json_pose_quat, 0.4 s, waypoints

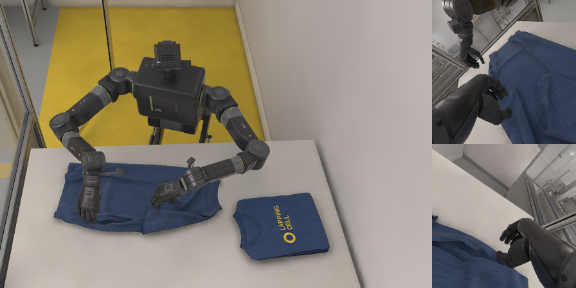R 664 -131 898, 4 0 -100, 99 10 4, 24, tips 15 28 124, 21 66 125, 4 66 126, -12 67 122, -28 69 110. L 543 112 897, 0 -4 -100, -17 98 -4, 28, tips 15 -25 124, 21 -68 125, 4 -69 126, -13 -69 122, -27 -70 109. Base. Camera 1531 393 2465, -65 -7 -76, -19 98 8
{"right": {"position": [0.664, -0.131, 0.898], "rotation": [0.014, 0.669, 0.743, 0.014], "gripper": 0.024, "thumb": [0.015, 0.028, 0.124], "index": [0.021, 0.066, 0.125], "middle": [0.004, 0.066, 0.126], "ring": [-0.012, 0.067, 0.122], "little": [-0.028, 0.069, 0.110]}, "left": {"position": [0.543, 0.112, 0.897], "rotation": [0.001, -0.086, 0.996, -0.018], "gripper": 0.028, "thumb": [0.015, -0.025, 0.124], "index": [0.021, -0.068, 0.125], "middle": [0.004, -0.069, 0.126], "ring": [-0.013, -0.069, 0.122], "little": [-0.027, -0.070, 0.109]}, "base": [0.000, 0.000, 0.000]}

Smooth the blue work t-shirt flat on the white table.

{"right": {"position": [0.668, -0.115, 0.853], "rotation": [0.002, 0.674, 0.739, 0.003], "thumb": [0.015, 0.027, 0.124], "middle": [0.004, 0.067, 0.126], "ring": [-0.012, 0.066, 0.122]}, "left": {"position": [0.553, 0.075, 0.858], "rotation": [0.006, -0.063, 0.998, -0.009], "middle": [0.004, -0.068, 0.126], "little": [-0.027, -0.071, 0.110]}}
